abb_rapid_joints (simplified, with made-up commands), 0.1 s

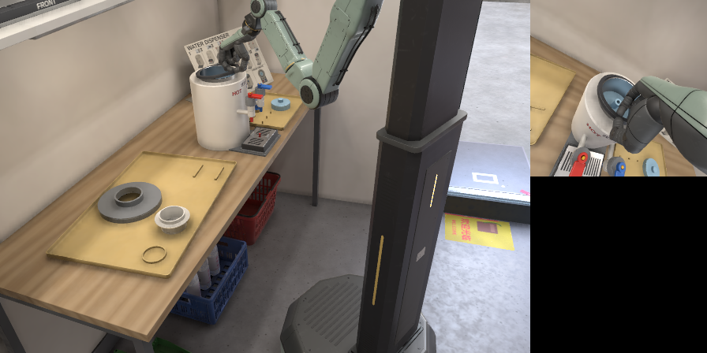R joints 8 19 114 15 -101 -14, 620 -1 1086, -5 5 -100, 97 24 -4, 0, tips 23 43 128, 25 66 131, 8 54 76, -13 51 67. Torso joints 771. Base. Camera -609 1018 1683, 61 -57 -55, -70 -71 -4
MoveAbsJ [7.9,18.7,114.5,15.1,-100.9,-13.6], v10, fine, tool0;
g_MoveTo 0.0;
Set_thumb [23.0,43.0,128.4];
Set_index [24.8,65.9,130.9];
Set_middle [8.3,54.0,75.5];
Set_ring [-13.4,51.4,67.3];
Set_torso [771.3];
Set_base [0.0,0.0,0.0];

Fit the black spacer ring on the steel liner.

MoveAbsJ [8.4,16.9,115.2,16.1,-97.8,-14.2], v80, fine, tool0;
g_MoveTo 0.5;
Set_thumb [26.0,55.2,122.3];
Set_index [27.7,53.9,123.0];
Set_middle [8.3,53.2,76.2];
Set_ring [-13.3,50.5,67.9];
